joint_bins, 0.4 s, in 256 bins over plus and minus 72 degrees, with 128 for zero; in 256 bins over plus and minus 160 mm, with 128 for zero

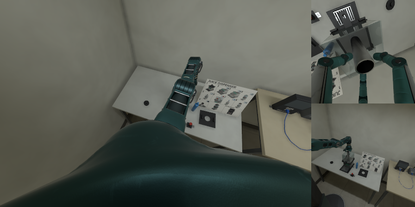R joints 33 60 27 -16 -103 -46, 561 -312 322, 29 6 -96, 94 19 29, 59, tips 0 -38 152, 32 19 152, -32 19 152. Torso joints 836. Base. Camera 94 -10 992, 47 -7 -88, -15 -99 0

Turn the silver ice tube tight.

128 128 129 119 161 46 101 128 128 128 128 128 128 128 128 128 128 128 128 128
